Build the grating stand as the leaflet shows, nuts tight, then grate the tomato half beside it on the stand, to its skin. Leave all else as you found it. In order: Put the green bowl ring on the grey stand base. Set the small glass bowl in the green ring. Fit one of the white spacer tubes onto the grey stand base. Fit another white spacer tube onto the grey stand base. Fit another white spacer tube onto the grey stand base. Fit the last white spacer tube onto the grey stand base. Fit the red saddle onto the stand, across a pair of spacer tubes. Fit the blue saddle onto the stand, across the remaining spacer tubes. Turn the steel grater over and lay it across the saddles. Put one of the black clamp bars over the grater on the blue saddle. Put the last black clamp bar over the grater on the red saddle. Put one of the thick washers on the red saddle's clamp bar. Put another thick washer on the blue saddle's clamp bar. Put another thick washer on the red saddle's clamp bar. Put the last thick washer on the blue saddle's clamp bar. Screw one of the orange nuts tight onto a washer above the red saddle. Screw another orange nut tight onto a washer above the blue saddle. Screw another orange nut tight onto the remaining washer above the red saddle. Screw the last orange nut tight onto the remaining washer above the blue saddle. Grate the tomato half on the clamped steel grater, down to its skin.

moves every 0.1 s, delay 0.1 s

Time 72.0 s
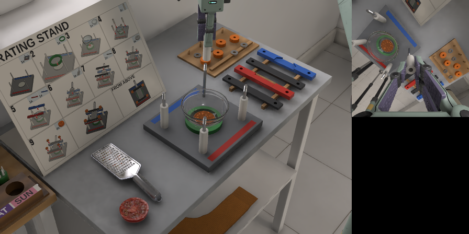C543 R520667501500600500489500599017e604629523

hold
hold
hold
R500501501
R500503501
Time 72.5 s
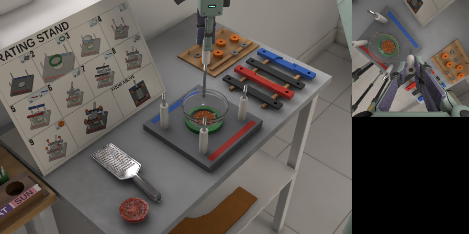C543 R520668501500600500489500599017e604629523

R500505500
R500505500
R500505500
R500506500
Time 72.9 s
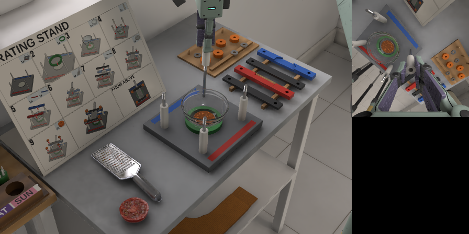C543 R520669501500600500489500599017e604630524

R500506500
R500505500
R500505500
R500506500
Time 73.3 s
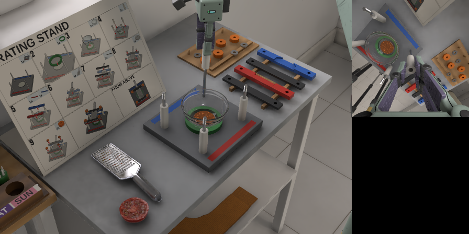C543 R520672501500600500489500599017e604631524

R500506500
R500505500
R500504500
hold
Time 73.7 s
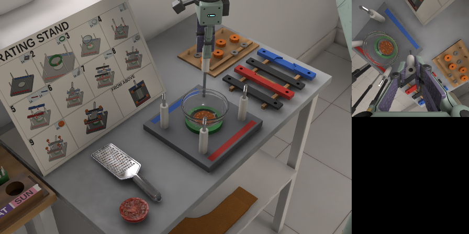C543 R520674501500600500489500599017e604632525

hold
hold
R500506500
R500514500
